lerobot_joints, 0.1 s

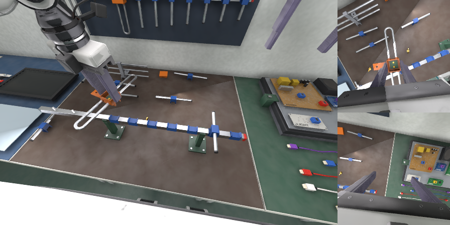R joints 120 32 -100 57 -72 109 -154, 550 -285 273, 0 0 -100, 0 -100 0, 128. L joints 113 58 -95 118 102 -92 43, 411 235 150, 12 -3 -99, -30 -95 -1, 43. Torso joints 271. Base. Head 8 52. Camera 145 10 433, 61 9 -78, 14 -99 0
{"right_j1.pos": 119.8, "right_j2.pos": 32.4, "right_j3.pos": -99.6, "right_j4.pos": 57.4, "right_j5.pos": -72.0, "right_j6.pos": 109.0, "right_j7.pos": -154.1, "right_grip.pos": 100, "left_j1.pos": 112.7, "left_j2.pos": 57.8, "left_j3.pos": -94.8, "left_j4.pos": 117.9, "left_j5.pos": 102.5, "left_j6.pos": -92.2, "left_j7.pos": 42.6, "left_grip.pos": 34, "t1.pos": 271.2, "forward.pos": 0.0, "left.pos": 0.0, "turn_left.pos": 0.0, "pan.pos": 7.9, "tilt.pos": 51.7}

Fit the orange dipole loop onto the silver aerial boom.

{"right_j1.pos": 119.8, "right_j2.pos": 32.4, "right_j3.pos": -99.7, "right_j4.pos": 57.4, "right_j5.pos": -72.1, "right_j6.pos": 108.9, "right_j7.pos": -154.1, "right_grip.pos": 100, "left_j1.pos": 114.8, "left_j2.pos": 64.1, "left_j3.pos": -94.2, "left_j4.pos": 122.7, "left_j5.pos": 103.3, "left_j6.pos": -95.1, "left_j7.pos": 50.4, "left_grip.pos": 26, "t1.pos": 271.2, "forward.pos": 0.1, "left.pos": 0.0, "turn_left.pos": 0.0, "pan.pos": 7.9, "tilt.pos": 51.7}
